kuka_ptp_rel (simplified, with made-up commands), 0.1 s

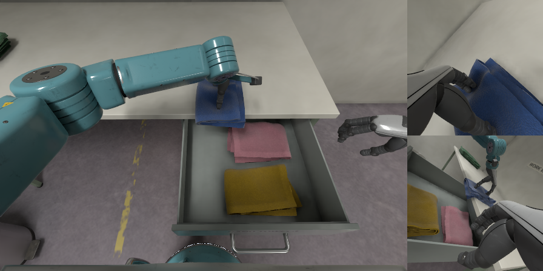R joints 42 97 -56 107 148 -39 -86, 418 -382 840, 13 20 -97, 52 82 24, 50, tips 15 15 125, 21 79 125, 4 80 125. L joints 87 2 -86 74 38 -78 75, 609 -47 828, 1 0 -100, -100 1 -1, 83, tips 15 0 126, 21 -98 126, 4 -97 125. Torso joints 215. Base. Head 0 57. Camera 177 0 1255, 54 0 -84, 0 -100 0

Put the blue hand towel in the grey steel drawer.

R: GRIP(50.0)
L: GRIP(85.4)
L: SET_thumb({thumb_x 0.1, thumb_y 1.7, thumb_z -0.8})
